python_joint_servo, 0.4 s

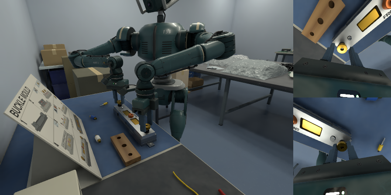R joints 66 47 -84 129 71 -91 -99, 322 -148 873, 0 1 -100, 0 -100 -1, 29. L joints 88 20 -103 79 -90 77 140, 515 77 877, 1 1 -100, -99 16 0, 44. Torso joints 395. Base. Camera 992 256 1188, -88 -32 -36, -34 94 -3
right.servo_j([1.154, 0.826, -1.459, 2.255, 1.233, -1.586, -1.735])
right.gripper.move(0.029)
left.servo_j([1.535, 0.343, -1.794, 1.377, -1.571, 1.340, 2.447])
left.gripper.move(0.044)
torso.move(0.395)
base.move(0.000, 0.000, 0.000)

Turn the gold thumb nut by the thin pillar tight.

right.servo_j([1.153, 0.827, -1.461, 2.253, 1.230, -1.588, -1.736])
right.gripper.move(0.000)
left.servo_j([1.534, 0.342, -1.793, 1.375, -1.569, 1.340, 2.483])
left.gripper.move(0.004)
